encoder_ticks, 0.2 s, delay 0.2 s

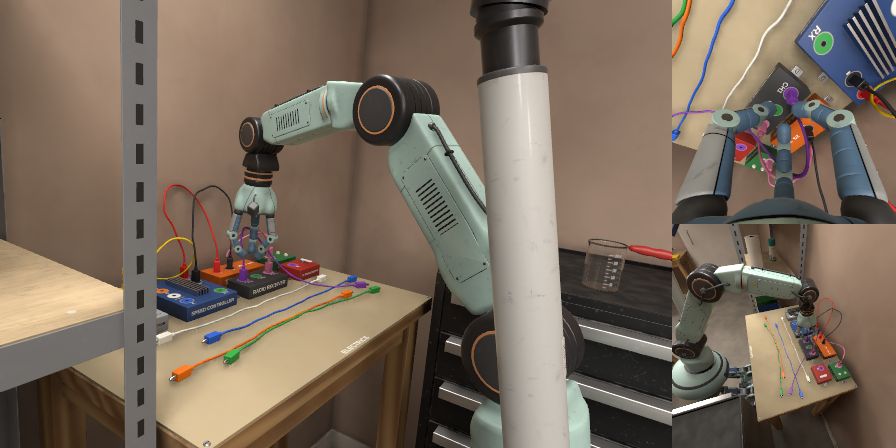R joints 12 21 72 3 70 -23, 552 -114 100, 8 -1 -100, 98 17 8, 22, tips 0 -19 147, 16 10 147, -17 10 146. Torso joints 127. Base. Camera -112 595 356, 53 -83 -19, -83 -55 8
2190,2288,2871,2083,2849,1791,22,0,-19,147,16,10,147,-17,10,146,127,0,0,2048

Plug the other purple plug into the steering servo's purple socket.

2236,2306,2814,2008,3010,1587,22,0,-19,146,17,10,147,-17,9,147,127,0,0,2048
